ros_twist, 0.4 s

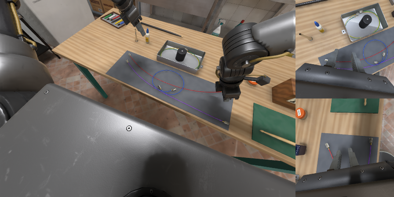R 454 -237 70, 10 -46 -88, -98 -21 0, 22. L 597 264 190, 36 -30 -88, -64 -76 0, 40. Base. Camera 108 25 486, 42 17 -89, 38 -92 0

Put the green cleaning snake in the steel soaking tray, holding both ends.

right_twist: {linear: {x: -0.170, y: -0.022, z: 0.005}, angular: {x: 0.00, y: -0.01, z: -0.56}}
right_gripper: {position: 0.028}
left_twist: {linear: {x: 0.000, y: 0.000, z: 0.000}, angular: {x: 0.00, y: 0.00, z: 0.00}}
left_gripper: {position: 0.040}
cmd_vel: {linear: {x: 0.000, y: 0.000}, angular: {z: 0.000}}
